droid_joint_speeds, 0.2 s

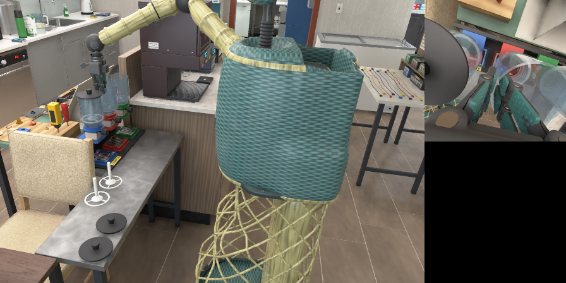R joints 130 41 27 86 -55 -63 25, 820 -441 354, 0 0 -100, -10 -100 0, 8. Torso joints 729. Base. Camera 126 1157 952, 6 -88 -46, -99 -9 4

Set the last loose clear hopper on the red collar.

[-0.01, -0.02, 0.00, -0.02, 0.01, -0.03, -0.01, 1.00, 0.000, 0.000, 0.000, 0.00]
